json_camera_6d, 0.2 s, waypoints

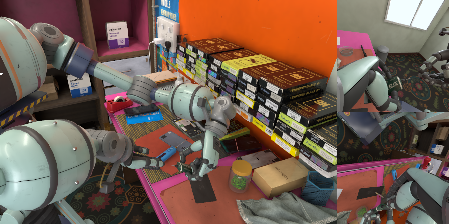R -29 139 650, 84 25 48, -52 14 84, 0, tips 15 37 125, 24 53 125, 6 51 125, -10 41 62. L 42 166 692, -75 61 27, -25 -63 74, 19, tips 17 -22 107, 17 -69 108, 6 -43 70, -10 -41 62. Camera 671, 0 -85 -53
{"right": {"position": [-0.029, 0.139, 0.650], "rotation": [-0.148, 0.957, -0.248, -0.520, 0.138, 0.843], "gripper": 0.000, "thumb": [0.015, 0.037, 0.125], "index": [0.024, 0.053, 0.125], "middle": [0.006, 0.051, 0.125], "ring": [-0.010, 0.041, 0.062]}, "left": {"position": [0.042, 0.166, 0.692], "rotation": [-0.619, -0.485, -0.618, -0.249, -0.625, 0.740], "gripper": 0.019, "thumb": [0.017, -0.022, 0.107], "index": [0.017, -0.069, 0.108], "middle": [0.006, -0.043, 0.070], "ring": [-0.010, -0.041, 0.062]}}

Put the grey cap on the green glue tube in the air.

{"right": {"position": [-0.022, 0.141, 0.654], "rotation": [-0.136, 0.953, -0.272, -0.521, 0.165, 0.838], "gripper": 0.000, "thumb": [0.016, 0.040, 0.123], "index": [0.023, 0.050, 0.124], "middle": [0.006, 0.051, 0.125], "ring": [-0.010, 0.041, 0.062]}, "left": {"position": [0.040, 0.167, 0.690], "rotation": [-0.614, -0.497, -0.613, -0.232, -0.628, 0.743], "gripper": 0.017, "thumb": [0.017, -0.024, 0.107], "index": [0.017, -0.067, 0.107], "middle": [0.006, -0.043, 0.069], "ring": [-0.010, -0.041, 0.062]}}
